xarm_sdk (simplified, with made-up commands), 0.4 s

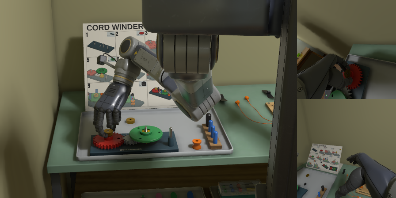R 568 -12 1089, 16 68 -72, 92 15 35, 96, tips 15 -12 123, 21 106 124, 4 106 125, -13 107 122, -28 104 102. L 446 458 859, 0 0 -100, 89 -45 0, 24, tips 15 -27 125, 24 -65 126, 7 -67 126, -10 -40 66, -21 -39 60. Base. Camera -781 150 1499, 91 14 -40, 15 -99 -1
right.set_servo_cartesian([567.5, -12.2, 1088.7, 154.0, -37.2, 115.8])
right.set_gripper_position(850)
right.move_thumb(14.9, -12.0, 123.1)
right.move_index(21.1, 105.6, 124.2)
right.move_middle(3.9, 106.3, 125.3)
right.move_ring(-12.6, 106.7, 121.6)
right.move_little(-28.1, 104.4, 102.2)
left.set_servo_cartesian([446.0, 458.3, 858.7, 179.9, 0.0, 63.3])
left.set_gripper_position(211)
left.move_thumb(15.0, -27.2, 124.9)
left.move_index(23.6, -65.2, 126.1)
left.move_middle(6.8, -66.9, 126.2)
left.move_ring(-9.7, -40.3, 66.1)
left.move_little(-21.4, -38.7, 59.6)
base.move(0.0, 0.0, 0.0)

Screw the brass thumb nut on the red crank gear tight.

right.set_servo_cartesian([567.2, -12.0, 1088.8, 153.9, -37.2, 115.9])
left.set_servo_cartesian([446.4, 457.5, 858.9, 180.0, 0.1, 62.6])
left.set_gripper_position(56)
left.move_thumb(15.7, -35.3, 122.5)
left.move_index(22.7, -58.8, 124.0)
left.move_middle(5.6, -61.9, 123.7)
left.move_ring(-9.7, -40.3, 63.1)
left.move_little(-20.5, -39.9, 56.4)
base.move(0.1, 0.0, 0.0)
